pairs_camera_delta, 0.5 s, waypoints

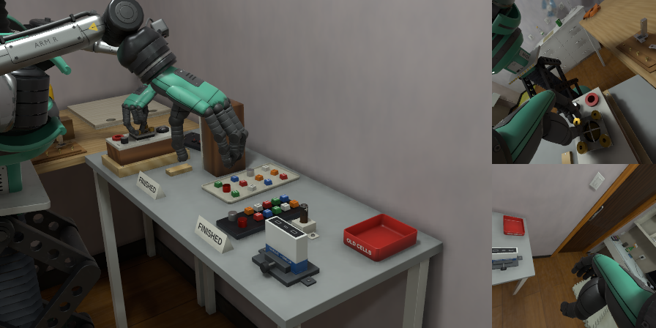R -58 -15 825, 4 93 38, 98 3 -19, 60, tips 15 9 124, 21 84 125, 4 84 125, -12 85 122, -27 87 109. L -319 -102 1639, 3 93 38, 71 -28 64, 9, tips 15 -34 125, 24 -58 125, 6 -57 125, -10 -43 56, -22 -41 51. Base. Camera 645, -3 -92 -39

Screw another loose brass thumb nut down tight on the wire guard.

R: position x=-1 y=+0 z=+0 grip=+1 thumb thumb_x=+0 thumb_y=-1 thumb_z=+0 index index_x=+0 index_y=+0 index_z=+0 middle middle_x=+0 middle_y=+0 middle_z=+0 ring ring_x=+0 ring_y=+0 ring_z=+0 little little_x=+0 little_y=+0 little_z=+0 | L: position x=-1 y=+0 z=+0 rotation rx=+0.6 ry=+2.4 rz=+1.0 grip=+8 thumb thumb_x=+0 thumb_y=+5 thumb_z=+0 index index_x=+0 index_y=-5 index_z=+0 middle middle_x=+0 middle_y=-6 middle_z=+0 ring ring_x=+0 ring_y=+1 ring_z=+1 little little_x=+1 little_y=+0 little_z=+1 | base forward=+0 left=+0 turn_left=+0.0
